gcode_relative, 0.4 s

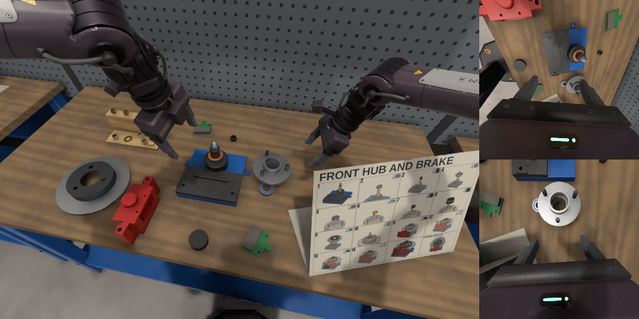R 580 -217 143, 6 38 -92, 99 -10 2, 84. L 505 132 282, 16 -17 -97, 90 -37 22, 84. Base. Head 0 50. Camera 133 -1 653, 63 0 -77, 0 -100 0

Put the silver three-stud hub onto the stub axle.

T1 G91 G1 X9.7 Y18.4 Z-47.6 A2.9 B0.9 C1.5 S83.6
T2 G91 G1 X25.1 Y-42.2 Z-42.9 A4.0 B-5.2 C-40.2 S83.6
